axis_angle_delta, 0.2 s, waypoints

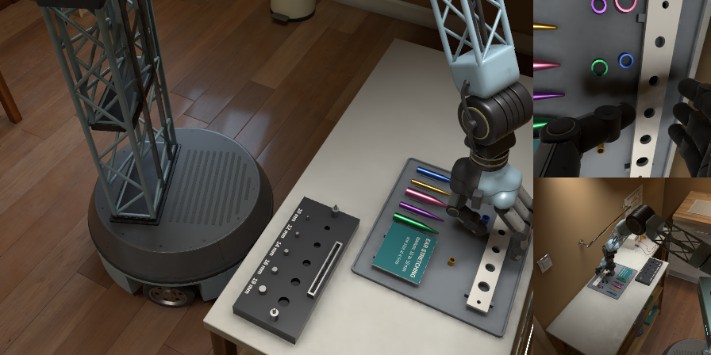R 740 -478 41, 18 -7 -98, 90 -39 19, 44, tips 0 3 168, 30 70 178, 0 70 178, -30 70 178. Base. Camera 406 -1126 881, -7 66 -75, 100 10 0

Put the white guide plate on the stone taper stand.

position: -0.1 -0.2 -0.1; gripper: 4.4; thumb: 0.0 0.0 0.0; index: 0.0 0.0 0.0; middle: 0.0 0.0 0.0; ring: 0.0 0.0 0.0
base: 0.0 0.0 0.0
